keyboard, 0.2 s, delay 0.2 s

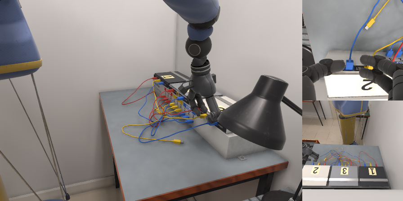R 193 325 670, 20 97 16, -32 -8 94, 29, tips 0 -27 158, 15 24 160, -15 25 160. Camera 464, 0 36 93, 100 1 0

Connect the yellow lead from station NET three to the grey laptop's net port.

> a35 f7 w16 k3 e1 j2 z2
